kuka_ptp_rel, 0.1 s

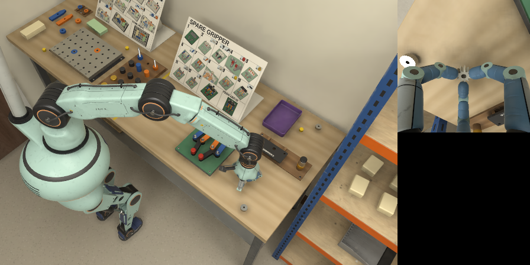R joints 62 64 55 7 58 -81, 293 -592 32, 0 0 -100, 96 27 0, 20, tips 0 -18 132, 16 9 132, -15 8 132. Torso joints 286. Base. Camera -306 -857 1322, 43 35 -83, 64 -77 0

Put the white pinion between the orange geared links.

PTP_REL {A1 -1.48, A2 -2.68, A3 3.51, A4 0.04, A5 -1.04, A6 1.14}
GRIP(5.0)
SET_thumb({thumb_x 0.0, thumb_y 1.0, thumb_z -0.4})
SET_index({index_x -1.1, index_y -1.0, index_z -0.9})
SET_middle({middle_x 1.6, middle_y -0.5, middle_z -0.9})
